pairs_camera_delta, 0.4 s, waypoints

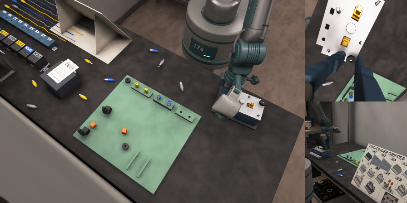R 271 2 824, -4 59 80, -32 75 -57, 30. Base. Camera 810, -1 -49 -87

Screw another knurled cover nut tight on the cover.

position x=+13 y=-2 z=-5 rotation rx=-0.5 ry=-23.8 rz=-43.0 | base forward=+0 left=+0 turn_left=+0.0
